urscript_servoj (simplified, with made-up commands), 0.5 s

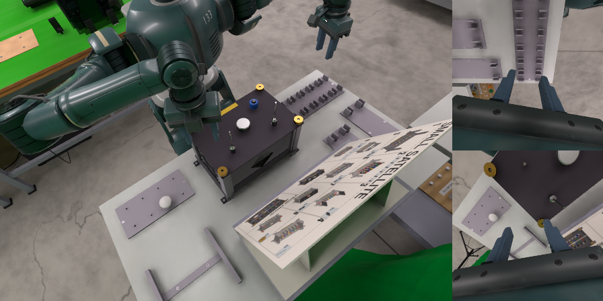R joints 115 41 -90 110 -67 99 101, 391 -149 291, 1 0 -100, 51 86 0, 54. L joints 109 84 -87 125 -75 106 -60, 320 352 237, 0 0 -100, -97 23 0, 42. Torso joints 364. Base. Camera 731 -255 763, -49 23 -84, 57 81 -11
right: servoj([2.0051, 0.7238, -1.5635, 1.9134, -1.1669, 1.7341, 1.7597])
right: rq_move(130)
left: servoj([1.8973, 1.4671, -1.5225, 2.1880, -1.3164, 1.8514, -1.0416])
left: rq_move(158)
set_torso([0.364])
set_base([0.000, 0.000, 0.0000])

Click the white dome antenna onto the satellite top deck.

right: servoj([1.9054, 1.1904, -1.6425, 2.1726, -1.3361, 1.7002, 1.5278])
left: servoj([1.8948, 1.4686, -1.5246, 2.1894, -1.3198, 1.8483, -1.0428])
set_torso([0.366])
